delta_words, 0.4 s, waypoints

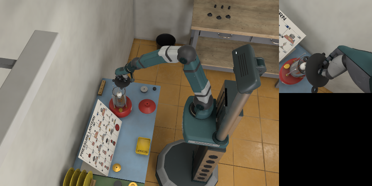R -120 1410 1121, 5 99 13, -96 1 29, 11, tips 17 28 124, 15 63 125, 7 44 63. Base. Camera 1763, 0 81 58, 100 0 0

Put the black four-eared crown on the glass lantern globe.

R left 30 down 7 near 9 ccw 2 close 11t500516496i502485495m500500500 B500500500
